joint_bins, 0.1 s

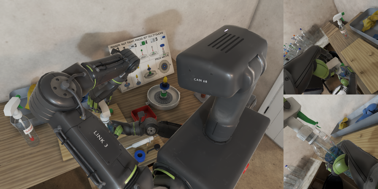R joints 4 14 -35 110 35 -23 66, 433 72 945, 11 99 -13, 99 -11 -2, 13, tips 15 28 121, 20 60 123, 4 52 124, -12 61 121, -27 87 109. L joints 125 6 -109 98 99 -102 145, 442 36 1118, 5 -3 -100, -47 -88 0, 22, tips 19 -27 124, 22 -65 126, 4 -63 125, -11 -61 121, -27 -60 109. Torso joints 452. Base. Camera -39 350 1694, 48 -55 -68, -75 -67 1

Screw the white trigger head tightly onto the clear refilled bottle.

128 128 128 128 128 128 128 0 128 128 128 128 128 128 128 128 128 128 128 128 128 128 128 128 128 128 128 128 128 128 18 128 128 128 128 128 128 128 128 128 128 128 128 128 128 128 128 128 128 128
